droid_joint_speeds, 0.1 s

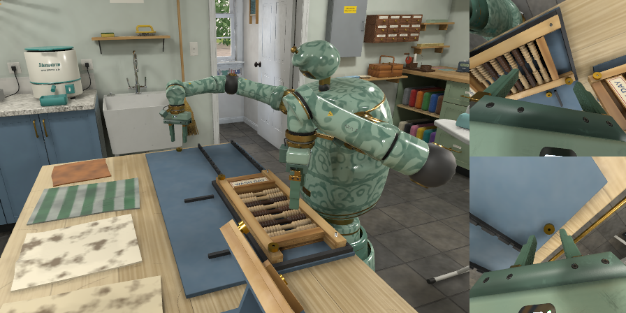R joints 122 56 -107 82 -114 108 -65, 570 -391 948, 1 0 -100, 81 -58 0, 46. L joints 123 76 -84 114 163 -144 -116, 418 381 1039, 0 0 -100, 57 82 0, 110. Torso joints 222. Base. Camera 793 1029 1420, -30 -88 -37, -95 32 -1

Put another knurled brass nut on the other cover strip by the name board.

[0.01, 0.00, -0.03, 0.03, -0.04, 0.02, 0.05, 0.58, 0.01, 0.01, 0.00, 0.01, 0.01, 0.00, 0.00, 0.00, 0.000, 0.000, 0.000, 0.00]
